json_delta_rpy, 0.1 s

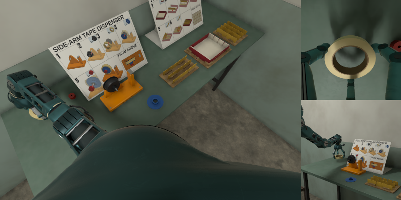R 496 451 56, 6 3 -100, -9 -100 -3, 100, tips 0 -60 153, 50 29 152, -50 29 152. Base. Camera 94 -11 706, 47 -9 -88, -18 -98 0

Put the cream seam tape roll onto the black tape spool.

{"arm": {"position": {"x": -0.8, "y": -7.3, "z": 6.5}, "rotation": {"roll": 0.4, "pitch": -2.4, "yaw": 1.2}, "grip": 0.58}}
